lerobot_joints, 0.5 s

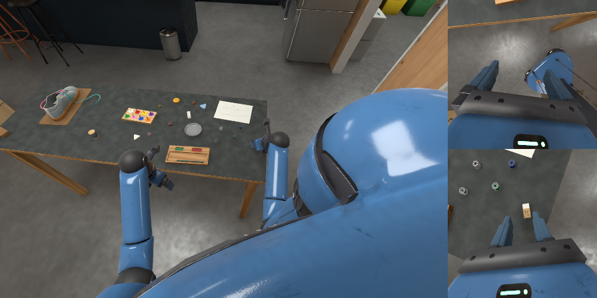R joints 41 -3 107 17 -73 152, 458 -464 869, 56 -13 -82, -22 -97 0, 43. L joints -25 14 103 3 -108 150, 490 9 925, 12 -12 -99, -83 -56 -3, 94. Torso joints 711. Base. Camera 90 -38 1625, 47 -30 -83, -54 -84 0
{"right_j1.pos": 41.0, "right_j2.pos": -3.0, "right_j3.pos": 107.0, "right_j4.pos": 16.6, "right_j5.pos": -73.0, "right_j6.pos": 151.6, "right_grip.pos": 45, "left_j1.pos": -25.3, "left_j2.pos": 14.2, "left_j3.pos": 103.2, "left_j4.pos": 3.2, "left_j5.pos": -108.3, "left_j6.pos": 150.5, "left_grip.pos": 100, "t1.pos": 710.8, "forward.pos": 0.0, "left.pos": 0.0, "turn_left.pos": 0.0}

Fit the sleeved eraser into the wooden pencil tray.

{"right_j1.pos": 40.2, "right_j2.pos": 0.1, "right_j3.pos": 97.8, "right_j4.pos": 15.9, "right_j5.pos": -66.7, "right_j6.pos": 151.4, "right_grip.pos": 45, "left_j1.pos": -25.2, "left_j2.pos": 14.1, "left_j3.pos": 103.3, "left_j4.pos": 3.2, "left_j5.pos": -108.3, "left_j6.pos": 150.5, "left_grip.pos": 100, "t1.pos": 710.8, "forward.pos": 0.1, "left.pos": 0.0, "turn_left.pos": 0.0}
